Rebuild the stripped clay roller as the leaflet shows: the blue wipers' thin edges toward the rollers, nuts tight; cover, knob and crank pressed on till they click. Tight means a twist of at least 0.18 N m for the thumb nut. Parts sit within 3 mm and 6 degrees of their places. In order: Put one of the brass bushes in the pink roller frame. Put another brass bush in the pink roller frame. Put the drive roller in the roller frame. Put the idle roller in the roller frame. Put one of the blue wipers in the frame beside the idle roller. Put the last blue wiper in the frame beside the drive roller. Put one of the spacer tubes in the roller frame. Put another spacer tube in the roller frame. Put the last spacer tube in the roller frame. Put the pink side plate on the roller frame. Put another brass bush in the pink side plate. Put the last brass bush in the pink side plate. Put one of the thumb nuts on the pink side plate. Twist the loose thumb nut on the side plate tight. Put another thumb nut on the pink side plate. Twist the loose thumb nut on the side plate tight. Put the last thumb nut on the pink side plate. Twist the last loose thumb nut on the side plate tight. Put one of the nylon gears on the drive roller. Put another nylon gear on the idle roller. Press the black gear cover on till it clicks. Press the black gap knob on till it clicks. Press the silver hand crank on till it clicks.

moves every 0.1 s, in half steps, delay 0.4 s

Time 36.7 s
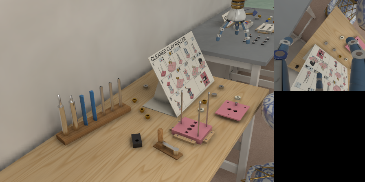C529 R614628617501600500457500410142t500418647i571541647m429541647e659549550

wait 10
R500496500
R500486500e500488500
R500474500e500472500
R500464500e500460500
R500454500e500458500
R500448500e502458499
R500454500e500460500
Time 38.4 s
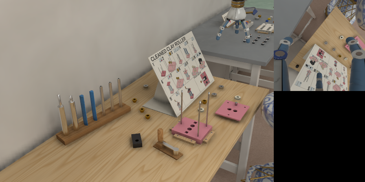C529 R614626617501600500457500410142t500418647i571541647m429541647e659548550

R500458500e500460500
R500460500e500460500
R500458500e500460500
R500462500e500460500
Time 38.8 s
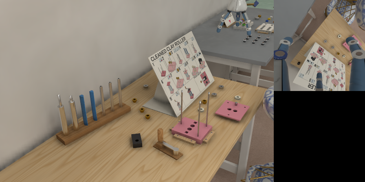C529 R614615617500600500457500410142t500418647i571541647m429541647e659539550

R500464500e500460500
R500462500e500460500
R500458500e500460500
R500460500e500460500
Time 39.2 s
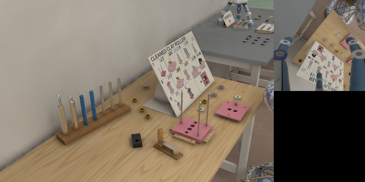C529 R614606617501600500457500410142t500418647i571541647m429541647e659531550

R500460500e500460500
R500462500e500460500
R500464500e500460500
R500470500e498460501
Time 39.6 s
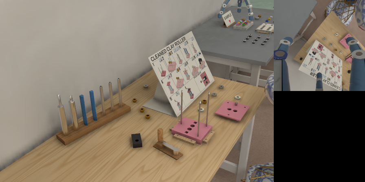C529 R614598617501600500457500410142t500418647i571541647m429541647e659522550

R500480500e498470501
hold
hold
hold
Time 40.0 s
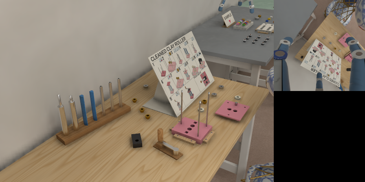C529 R614589617501600500457500410142t500418647i571541647m429541647e659513550

hold
hold
B500501500
B502505500
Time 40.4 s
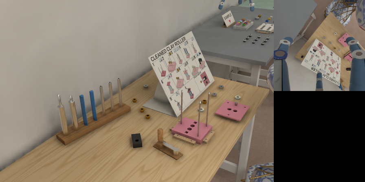C529 R614588617501600500457500410142t500418647i571541647m429541647e659509550

B505512500
B508519500
B511526500
B514534500
B516540500
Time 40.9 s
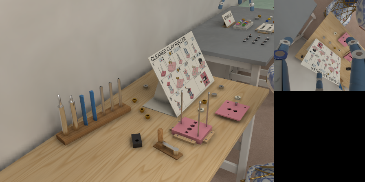C529 R613588616500600500457500410142t500418647i571541647m429541647e658509550

B518546500
B520551500
B522555500
B524559500
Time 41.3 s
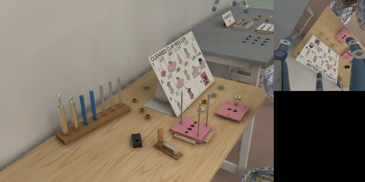C529 R602588607500600500457500410142t500418647i571541647m429541647e649509542

B525562499
B526564499
B526565500
B526565500
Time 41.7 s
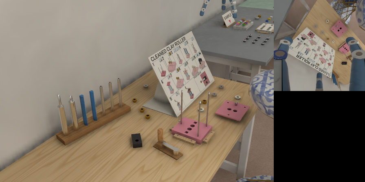C529 R584588590500600500457500410142t500418647i571541647m429541647e632509525

B526565500
B525563500
B524560500
B523557500
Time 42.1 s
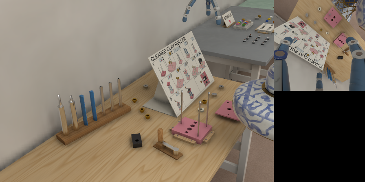C529 R562588569501600500457500410142t500418647i571541647m429541647e610509505

B521552500
B519548500
B517542500
B515536500
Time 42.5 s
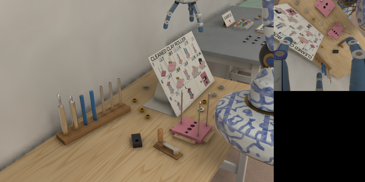C529 R541588549501600500457500410142t500418647i571541647m429541647e588509485

B512529500
B509522499
B506515500
B503508500
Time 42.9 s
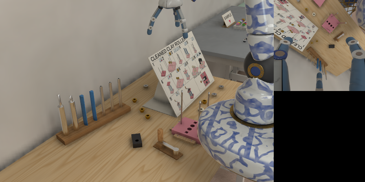C529 R525588534501600500457501410142t500418647i571541647m429541647e571509469

B504503500
B510503500
B519506500
B527509500
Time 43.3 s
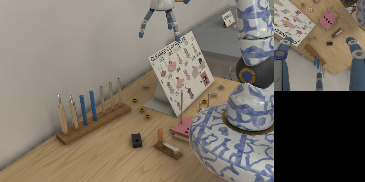C529 R518588528501600500457501410142t500418647i571541647m429541647e563509462

B534512500
B538513500
B540514500
B538513501
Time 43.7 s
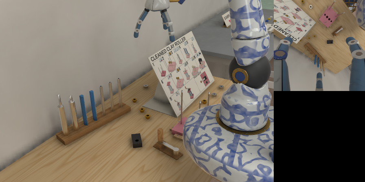C529 R510588529500600500457500410142t500418647i571541647m429541647e554509462

B535512501
B530511500
B523509500
B514505500
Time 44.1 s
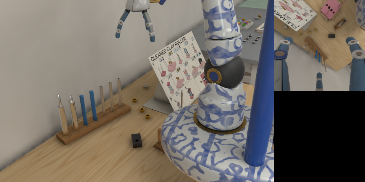C529 R494588531501600500457500410142t500418647i571541647m429541647e541509464

hold
hold
hold
R500500500
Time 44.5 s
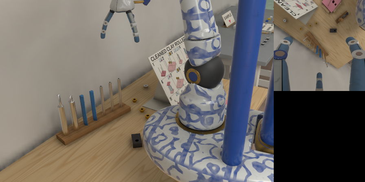C529 R481588531501600500457500410142t500418647i571541647m429541647e527509465

hold
hold
hold
hold
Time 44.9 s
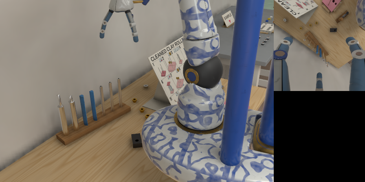C529 R481588532501600500457500410142t500418647i571541647m429541647e526509465

R501506510500512500500t500503500i498499500m502499500
R502514520500524500500t500506502i492496503m508496503
R501520531500536500500t500502500i499499500m501499500
R503524539500544500500t500504499i497498499m503498499
R505528543500550500500t500502499
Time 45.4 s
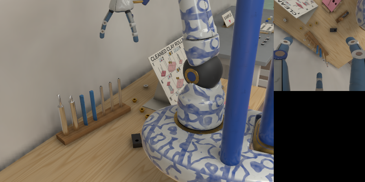C529 R481588532501600500456500410142t500418647i571541647m429541647e526509465

R503530545501552502500t500505499i496498499m504498499
R504530547501554502500t500503500i497498500m503498500
R504528547500554500500t500506500i496498500m504498500
R503530545500554500500t500503500i496498500m504498500
